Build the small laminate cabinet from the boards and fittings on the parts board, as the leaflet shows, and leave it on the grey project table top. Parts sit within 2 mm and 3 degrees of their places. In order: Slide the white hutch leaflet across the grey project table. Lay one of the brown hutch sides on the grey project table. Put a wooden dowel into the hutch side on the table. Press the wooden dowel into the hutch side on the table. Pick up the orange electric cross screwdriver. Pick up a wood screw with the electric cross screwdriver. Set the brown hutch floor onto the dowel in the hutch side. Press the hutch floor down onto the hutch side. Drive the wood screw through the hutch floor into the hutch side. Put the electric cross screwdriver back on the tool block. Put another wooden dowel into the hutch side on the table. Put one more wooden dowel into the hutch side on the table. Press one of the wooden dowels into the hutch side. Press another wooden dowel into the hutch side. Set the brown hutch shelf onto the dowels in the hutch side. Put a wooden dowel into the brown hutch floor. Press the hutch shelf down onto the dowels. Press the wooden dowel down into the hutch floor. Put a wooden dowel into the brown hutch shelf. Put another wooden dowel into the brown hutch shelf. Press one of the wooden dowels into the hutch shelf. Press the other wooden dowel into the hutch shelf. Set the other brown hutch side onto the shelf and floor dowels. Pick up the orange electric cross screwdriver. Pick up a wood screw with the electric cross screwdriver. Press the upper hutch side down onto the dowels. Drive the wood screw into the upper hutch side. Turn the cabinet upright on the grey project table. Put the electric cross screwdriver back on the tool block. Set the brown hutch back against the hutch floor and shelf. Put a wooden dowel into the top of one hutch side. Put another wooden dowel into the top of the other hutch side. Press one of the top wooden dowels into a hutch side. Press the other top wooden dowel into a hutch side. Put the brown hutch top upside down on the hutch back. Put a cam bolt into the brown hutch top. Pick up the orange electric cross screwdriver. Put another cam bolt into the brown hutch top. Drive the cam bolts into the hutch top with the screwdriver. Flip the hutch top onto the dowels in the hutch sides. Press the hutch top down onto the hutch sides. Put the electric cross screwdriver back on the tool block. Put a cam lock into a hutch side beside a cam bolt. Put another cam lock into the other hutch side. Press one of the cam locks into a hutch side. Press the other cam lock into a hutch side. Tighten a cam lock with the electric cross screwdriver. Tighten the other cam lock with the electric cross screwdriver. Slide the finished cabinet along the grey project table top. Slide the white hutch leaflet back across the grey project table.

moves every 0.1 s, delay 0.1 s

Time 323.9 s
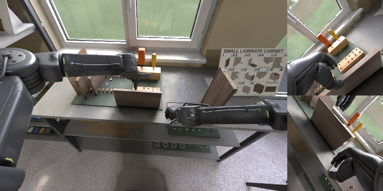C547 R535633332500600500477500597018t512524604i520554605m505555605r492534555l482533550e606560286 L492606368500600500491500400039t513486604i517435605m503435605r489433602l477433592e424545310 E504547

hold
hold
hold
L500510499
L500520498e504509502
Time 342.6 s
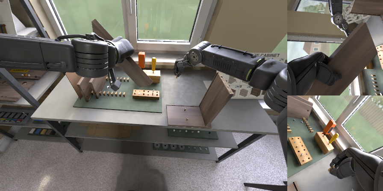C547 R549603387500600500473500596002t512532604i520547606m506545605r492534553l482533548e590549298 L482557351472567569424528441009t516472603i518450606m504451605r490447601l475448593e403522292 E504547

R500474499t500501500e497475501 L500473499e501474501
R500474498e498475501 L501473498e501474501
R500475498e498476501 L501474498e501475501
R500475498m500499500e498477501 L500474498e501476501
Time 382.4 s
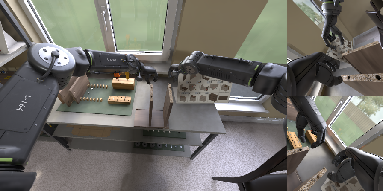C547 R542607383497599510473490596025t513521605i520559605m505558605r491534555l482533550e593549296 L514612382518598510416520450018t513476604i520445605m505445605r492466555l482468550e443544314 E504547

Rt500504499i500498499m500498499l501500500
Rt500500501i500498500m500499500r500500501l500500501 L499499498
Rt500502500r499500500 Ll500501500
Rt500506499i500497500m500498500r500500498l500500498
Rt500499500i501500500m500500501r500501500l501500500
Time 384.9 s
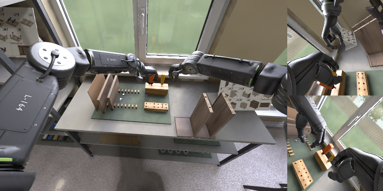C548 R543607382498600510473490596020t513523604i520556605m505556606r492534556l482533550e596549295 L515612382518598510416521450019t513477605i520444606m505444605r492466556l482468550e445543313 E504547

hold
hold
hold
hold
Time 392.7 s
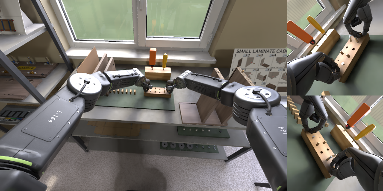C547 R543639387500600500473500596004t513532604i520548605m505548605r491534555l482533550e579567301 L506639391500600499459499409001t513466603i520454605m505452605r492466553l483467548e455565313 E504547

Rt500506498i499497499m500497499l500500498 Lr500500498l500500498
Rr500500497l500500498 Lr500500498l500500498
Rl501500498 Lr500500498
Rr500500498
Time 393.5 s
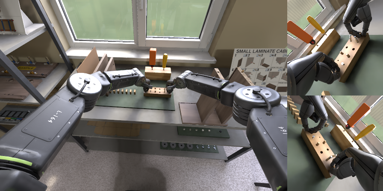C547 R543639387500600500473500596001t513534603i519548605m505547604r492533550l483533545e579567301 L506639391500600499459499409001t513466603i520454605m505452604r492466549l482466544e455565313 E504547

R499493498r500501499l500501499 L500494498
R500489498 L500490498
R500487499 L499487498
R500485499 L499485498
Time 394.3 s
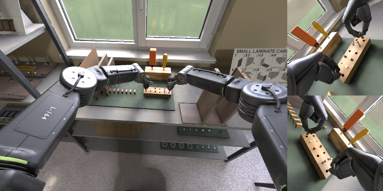C548 R543631387500600500473500596001t513534603i519548605m505547604r492534549l482534544e581563301 L506631391500600499459499409001t513466603i519454604m505452604r492465549l482466544e453560314 E504547

R500482498 L499481498
R500488498 L500487498
R500493498 L500493498
L500496498
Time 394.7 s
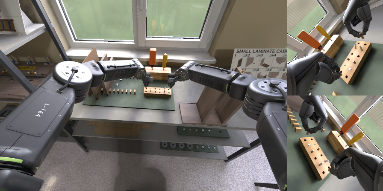C547 R543625387500600500473500596001t513534603i519548605m505547604r492535549l482535544e583560301 L506626391500600499459499409001t513466603i519454604m505452604r492465549l482466544e451556315 E504547

hold
R499498499 L499498498
hold
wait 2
R512486497e508492497
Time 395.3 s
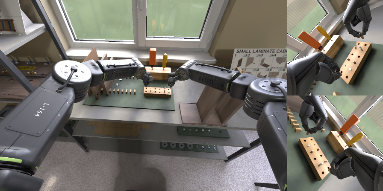C547 R543625387500600500473500596001t513534603i519548605m505547604r492535549l482535544e583559301 L506625390500600499459499409001t513466603i519454604m505452604r492465549l482466544e451556315 E504547

R525474497e517486493
R536463496e524480490
R539461495 Lt500497500m500504499r499499499
R536463496
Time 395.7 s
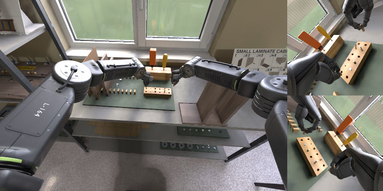C548 R549619387500600500473500596001t513534603i519548605m505547604r492535548l482535544e588555299 L506625390500600499459499409001t513466603i519454604m505452604r492465549l482466544e451556314 E504547

R531468496
R523475497 Lt500495498
R516483497
R509489498 Lt500497499i500501500m499502499
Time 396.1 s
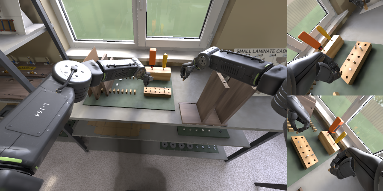C547 R560608386500600500473500596001t513534603i519548605m505547604r492535548l482535544e595551295 L506625391500600499459499409001t513467604i519454604m506453605r491464548l482466544e451556315 E504547

R504493499 Lr500500501
Ll500500501
Lm500502499
hold
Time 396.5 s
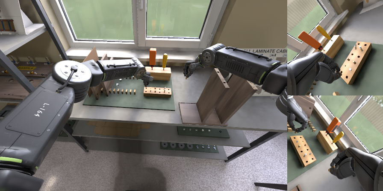C547 R563605386500600500473500596001t513534603i519548605m505547604r492535548l482535544e596550294 L506625390500600499459499409001t513467604i520454605m505453605r491464549l482466544e451556315 E504547

hold
R499498498 L499498498
R499494498e497496502 L499494498e503496500
R499488498e497490502 L499488498e504489500
R499481498e497483502 L499481498e503482499
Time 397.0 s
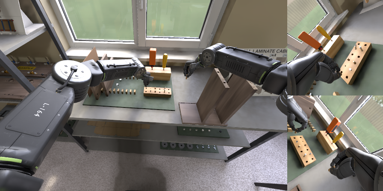C548 R563605386500600500473500596001t513534603i519548605m505547604r492535548l482535544e596549294 L506625390500600499459499409001t513467604i520454605m505453605r491464549l482466545e451555315 E504547

R499475498e497477502 L500475498e503479499
R499469498e497473502 L499469498e502475500
R499465499t501503499i500497499m500497499e497471502 L499465498e500472500
R499468499e497474502 L499468498e501474500
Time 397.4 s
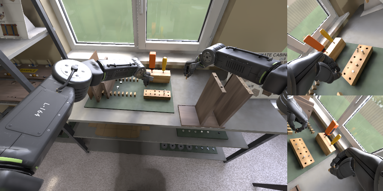C547 R563605386500600500473500596001t513534603i519548605m505547604r492535548l482535544e596549294 L506625391500600499459499409001t513467604i520454605m505453605r491464549l482466545e451555315 E504547

R499469499e497474502 L499470498e500475499
R499473499e497476502 L499473498e502476500
R500476498e497478502 L499475498e502479499
R499475498e498477502 L499475498e502478500
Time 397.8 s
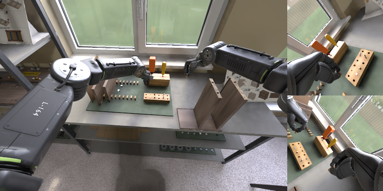C547 R563603386500600500473500596000t513533604i520547605m505545604r492535548l482535544e596549294 L506623390500600499459499409001t513467604i520454605m505453605r491464549l482466545e450554315 E504547

R499474498e498477502 L499474498e502478500
R499473498e497475502 L499473498e503477500
R499472498e497475502 L499472498e502476499
R499472499e497474502 L499472498e502475500
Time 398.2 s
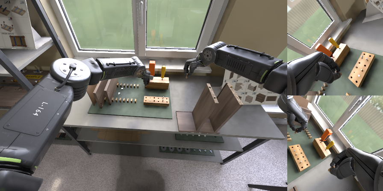C547 R563603386500600500473500596000t513533604i520547605m505545604r492535548l482535544e596549294 L506624390500600499459499409001t513467604i520454605m505453605r491464549l482466545e450554314 E504547

R499474499e497477502 L499475498e503478500
R499474499e497477502 L499474498e502478500
R499475498e497478502 L499475498e502479499
R500473498e497475502 L499472498e503476500
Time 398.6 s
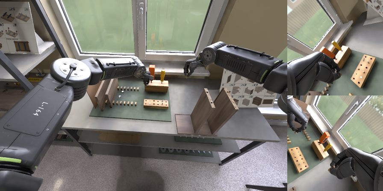C547 R563603386500600500473500596000t513533604i520547605m505545604r492535548l482535544e596549294 L506624390500600499459499409001t513467604i520454605m505453605r491464549l482466545e450554314 E504547

R499473498e497475502 L499473498e502477499
R499472498e497474502 L499471498e502476500
R499474498e497477502 L499474498e502478499
R499477498e497479502 L499477498e504480500
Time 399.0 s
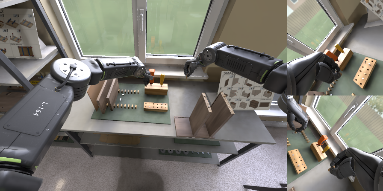C547 R563603386500600500473500596000t513533604i520547605m505545604r492535548l482535544e596549294 L506624390500600499459499409001t513467604i520454605m505453605r491464549l482466545e450554314 E504547

R499482499e496481503 L499483498e504484499
R499489499t499504499m500499499 L499489498
hold
R499498498
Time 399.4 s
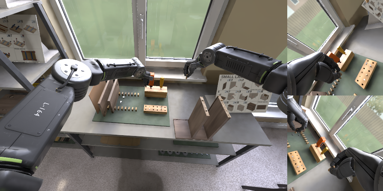C547 R563605386500600500473500596000t513533604i520547605m505545604r492535548l482535544e596549294 L506625391500600499459499409001t513467604i520454605m505453605r491464549l482466545e451555314 E504547

Lt499497499r500501501
hold
hold
B500499500
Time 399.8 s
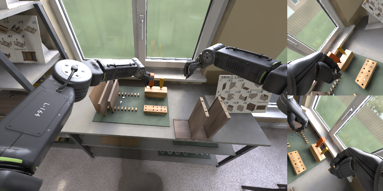C548 R563605386500600500473500596000t513533604i520547605m505546604r492535548l482535544e596549294 L506625390500600499459499409001t513467604i520454605m505453605r491465550l482466545e451555314 E504547

B499492500
B498481500
R502499498500500501500 B497468500
B496457500
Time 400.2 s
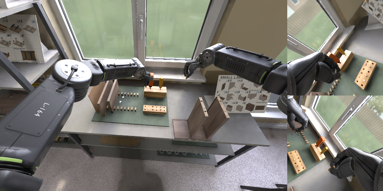C548 R564605386501600500473500596000t513533604i520547605m505546604r492535548l482535544e599549293 L506625390500600499459499409001t513467604i520454605m505453605r491465550l482466545e453555314 E504547

B494448500
B494443500
B494442500
B494445500
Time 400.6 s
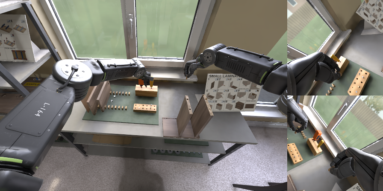C548 R563605386500600500473500596000t513533604i520547605m505546604r492535548l482535544e596550294 L506625390500600499459499409001t513467604i520454605m505453605r491465550l482466545e451555314 E504547

B494450500
B496459500
B497470500
B498482500
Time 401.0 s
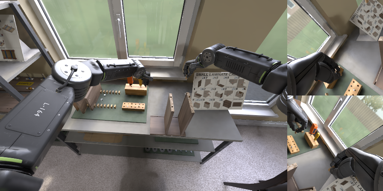C547 R562605386499600500473500596000t513533604i520547605m505546604r492535548l482535544e595550294 L505625391499600499459499409001t513467604i520454605m505453605r491465550l482466545e449555315 E504547

hold
Rt501504499i499497499m500499500
hold
hold
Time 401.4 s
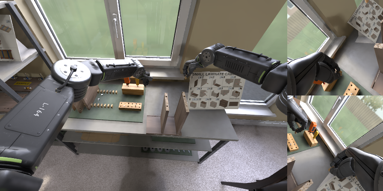C547 R562605386500600500473500596000t513533604i520547605m505546604r492535548l482535544e595549294 L505625391500600499459499409001t513467604i520454605m505453605r491465550l482466545e449555314 E504547

hold
hold
hold
hold
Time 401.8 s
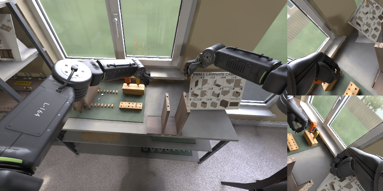C547 R563605386500600500473500596000t513534604i520547605m505546604r492535548l482535544e596550294 L506625390500600499459499409001t513467604i520454605m505453605r491465550l482466545e451555314 E504547

L498499498
hold
hold
hold
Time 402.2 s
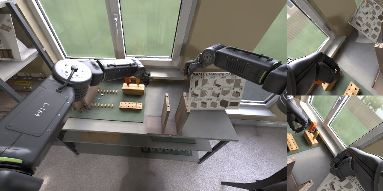C547 R563605386500600500473500596000t513534604i520547605m505546604r492535548l482535544e597550294 L506625390500600499459499409001t513467604i520454605m505453605r491465550l482466545e451555314 E504547

L515495486e503500500
L531491475
L544487466
L548485464
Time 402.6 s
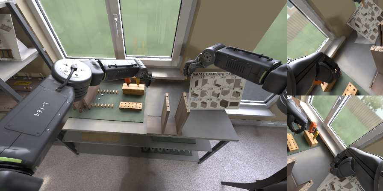C548 R563605386500600500473500596000t513534604i520547605m505546604r492535548l482535544e596550294 L510624387500600499459499409001t513467604i520454605m505453605r491465550l482466545e451554314 E504547

L549485463t500496499m500503499r500499499e519493498
L548486464t500495499m500503498
L542488467500499500500l501500499
L535491473r500500499
